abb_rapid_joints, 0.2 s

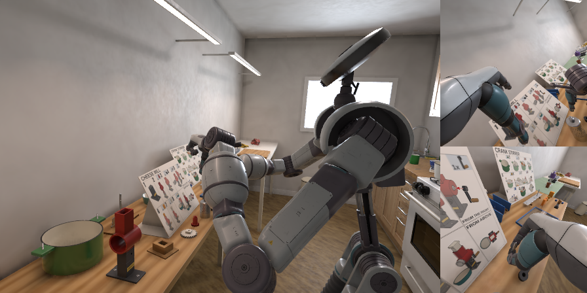R joints 45 49 -46 112 18 -95 119, 679 -319 920, 31 18 -94, 35 -93 -6, 5, tips 21 40 153, 24 74 154, 9 56 79. L joints 49 34 -32 131 38 -62 25, 625 -3 1205, 41 -40 -82, -66 49 -57, 81, tips 21 11 153, 21 -126 154, 9 -54 93. Torso joints 544. Base. Camera 217 1044 1453, 27 -95 -17, -96 -28 4
T_ROB_R: MoveAbsJ [45.4,49.2,-46.4,111.9,18.3,-95.2,118.9], vmax, fine, tool0;
T_ROB_R: g_MoveTo 5.1;
T_ROB_R: Set_thumb [21.4,39.5,152.9];
T_ROB_R: Set_index [24.3,74.3,154.4];
T_ROB_R: Set_middle [9.0,55.9,79.1];
T_ROB_L: MoveAbsJ [49.1,33.7,-32.0,130.8,37.7,-62.2,25.3], vmax, fine, tool0;
T_ROB_L: g_MoveTo 80.5;
T_ROB_L: Set_thumb [21.3,11.0,152.6];
T_ROB_L: Set_index [21.4,-125.7,154.0];
T_ROB_L: Set_middle [8.9,-54.1,93.2];
Set_torso [544.3];
Set_base [0.0,0.0,0.0];

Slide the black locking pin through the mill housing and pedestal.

T_ROB_R: MoveAbsJ [44.0,52.4,-39.3,115.9,30.4,-89.8,120.2], vmax, fine, tool0;
T_ROB_R: g_MoveTo 0.0;
T_ROB_R: Set_thumb [23.3,51.9,149.7];
T_ROB_R: Set_index [25.9,62.4,150.5];
T_ROB_R: Set_middle [8.9,56.0,79.1];
T_ROB_L: MoveAbsJ [42.4,29.7,-29.7,130.2,33.5,-57.6,31.2], vmax, fine, tool0;
T_ROB_L: g_MoveTo 67.2;
T_ROB_L: Set_thumb [21.3,0.5,153.1];
T_ROB_L: Set_index [21.4,-115.6,154.7];
T_ROB_L: Set_middle [8.7,-54.1,93.5];
